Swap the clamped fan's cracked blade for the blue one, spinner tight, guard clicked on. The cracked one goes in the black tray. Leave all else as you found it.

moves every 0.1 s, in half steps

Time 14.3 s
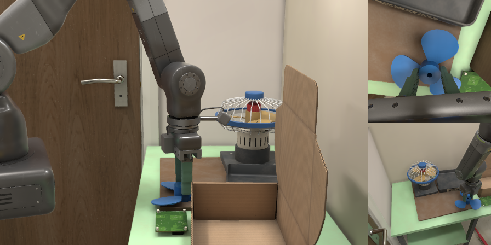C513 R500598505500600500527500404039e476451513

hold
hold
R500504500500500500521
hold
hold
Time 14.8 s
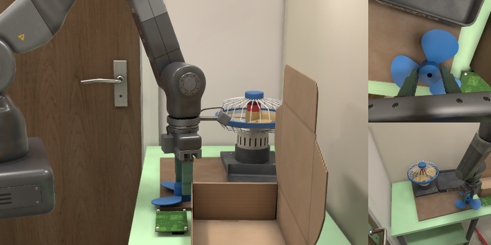C513 R500599505500600500527500404053e476451513

hold
hold
hold
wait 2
R498480500500500500509
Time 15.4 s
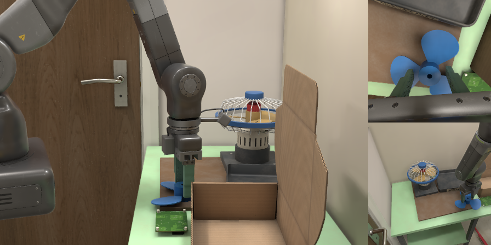C513 R500599505500600500527500404060e476451513

R498458500500502500500
R505434507
R513418518500502500500
R524412532500502500500
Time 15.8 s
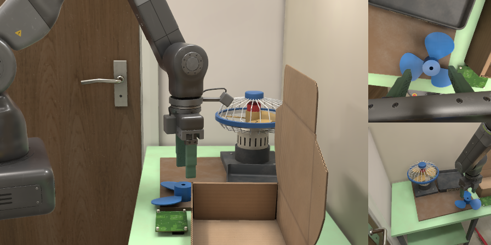C513 R501588506500600500526500403069e466442510

R532416543500504500500
R540422554
R544428561500502500500
R547436564500502500500
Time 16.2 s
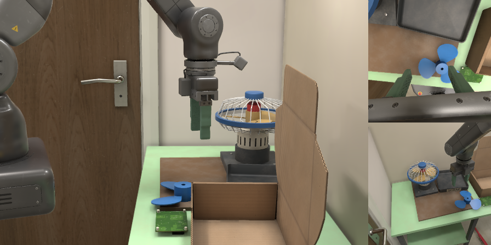C513 R509570516500600500524500403069e456435510

R551440566
R554444571502504500500
R554450571
R556454573500502500500
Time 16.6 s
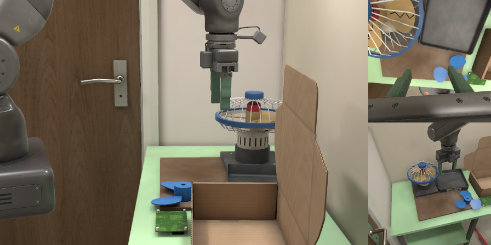C513 R522556533500600500521500402069e455436514

R556458573500502500500
R558460575
R558464575500504498500
R554470573
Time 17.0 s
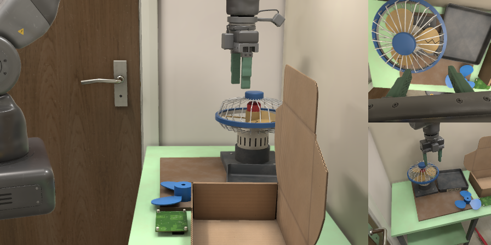C513 R535548550500600500520500402069e460442521

R549478566502502500500
R537490548502504500500
R524500530
R510500514
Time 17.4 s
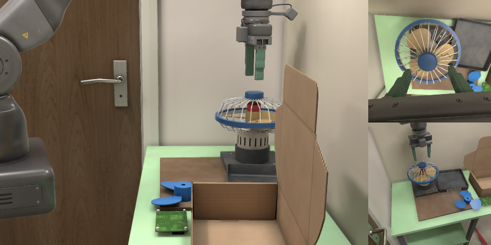C513 R544545561500600500517500402069e466449527

hold
hold
R498500498
hold
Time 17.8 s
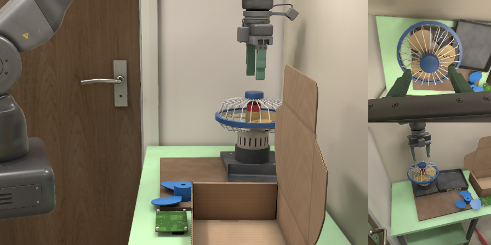C513 R544546562500600500517500402069e466449528

R498508498
R498524500
R498536500
R500542500
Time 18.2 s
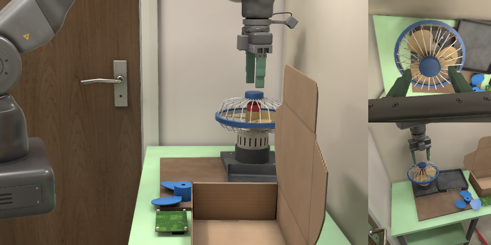C513 R544552562500600500517500402069e468451529

R498538498
R498530498
R498518498
hold
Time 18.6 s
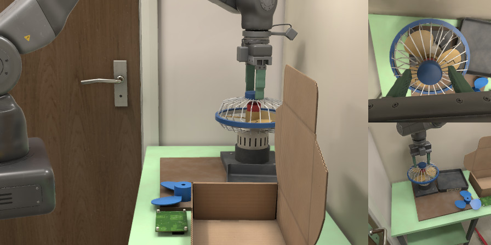C513 R544557562500600500517500402069e470453530

hold
hold
R498498500500500500460
R498498500500500500460
R498498498500500500460
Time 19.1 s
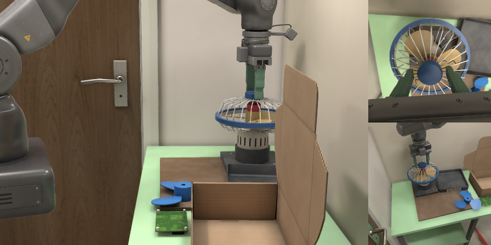C513 R544558562500600500517500402050e470453530

R498498498500500500460
R498498498500500500460
R498498498500500500490
R498498498500500500490
R498498498500500500490
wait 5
R498490498
R498484498
R498476498
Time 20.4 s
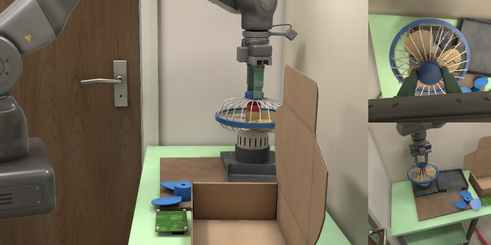C513 R544558562500600500517500402044e469453530

R498464498
R498444498
R498444498
R500456500
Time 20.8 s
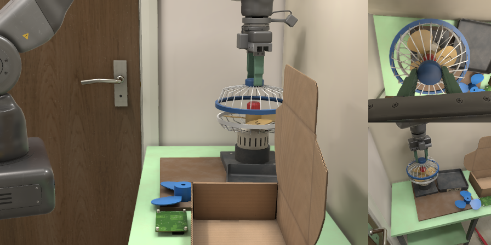C513 R544548562500600500517500402044e467450528

R500460500
R498476498
R498492498
hold
